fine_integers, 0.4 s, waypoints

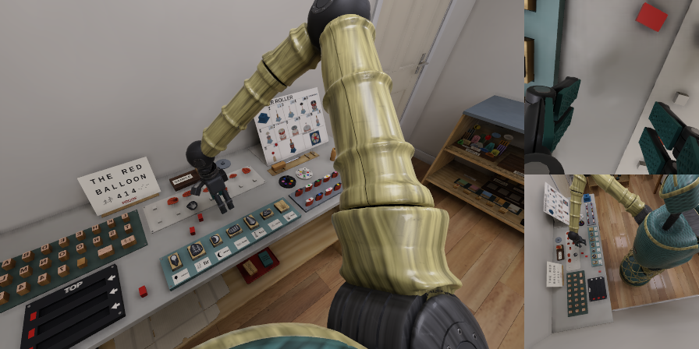R 664 -317 58, -3 -18 -98, 99 -15 -1, 75. Base. Head -40 40. Camera 116 -55 684, 59 -49 -64, -64 -77 0
66363,-31652,5774,22837,19733,-2191,7507,0,0,0,-6964,7005

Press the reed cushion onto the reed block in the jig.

76593,-23091,6409,18378,23042,-4040,7507,7,1,5,-6957,7006
